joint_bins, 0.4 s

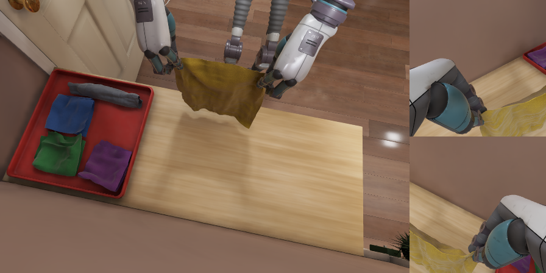R joints 139 75 -98 123 82 -61 52, 662 -281 291, -2 25 -97, 100 7 0, 0, tips 17 53 153, 30 61 154, 4 61 155. L joints 150 33 -112 119 72 -56 91, 672 -55 281, -3 -21 -98, -99 14 0, 0, tips 20 -52 153, 30 -64 155, 6 -62 154. Torso joints 401. Base. Camera 980 -177 765, -29 -1 -96, -14 99 3

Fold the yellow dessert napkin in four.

127 137 130 139 129 128 131 0 128 128 128 128 128 128 128 128 128 129 130 129 139 124 123 137 0 128 128 128 128 128 128 128 128 128 128 128 128 128
